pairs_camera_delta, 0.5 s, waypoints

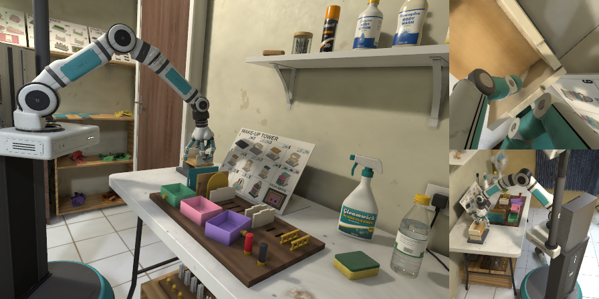R -97 32 1270, 7 95 30, 56 22 -80, 21, tips 0 -17 147, -20 7 93, 11 16 148, -12 16 148, -89 -29 143. Base. Camera 1153, 10 -97 -20

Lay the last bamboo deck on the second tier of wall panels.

position x=+1 y=-15 z=-4 grip=+1 thumb thumb_x=+0 thumb_y=+0 thumb_z=+1 index index_x=+0 index_y=+0 index_z=+1 middle middle_x=+1 middle_y=+1 middle_z=-1 ring ring_x=-1 ring_y=+1 ring_z=-1 little little_x=-9 little_y=-3 little_z=-3 | base forward=+0 left=+0 turn_left=+0.0
